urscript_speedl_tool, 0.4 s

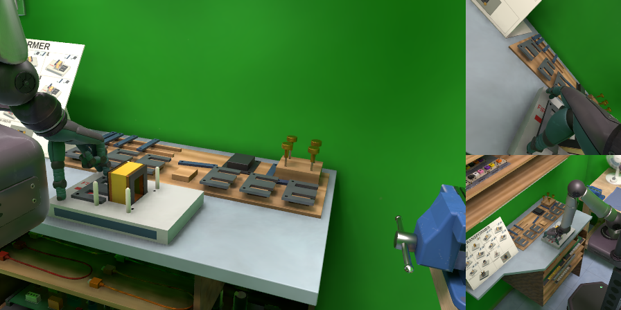R -272 318 665, 15 99 -6, 29 1 96, 96, tips 14 -6 125, 23 120 117, 4 115 124, -10 41 66, -21 39 60. Base. Camera 361, 2 34 94, 100 -6 0

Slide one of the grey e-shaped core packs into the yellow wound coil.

speedl(in_tool([0.010, 0.001, -0.002, -0.01, -0.13, -0.20]), a=5)
rq_move(0)
set_thumb([0.000, 0.000, 0.000])
set_index([0.000, 0.000, 0.000])
set_middle([0.000, 0.000, 0.000])
set_ring([0.000, 0.000, 0.000])
set_little([0.000, 0.000, 0.000])
set_base([0.000, 0.000, 0.000])
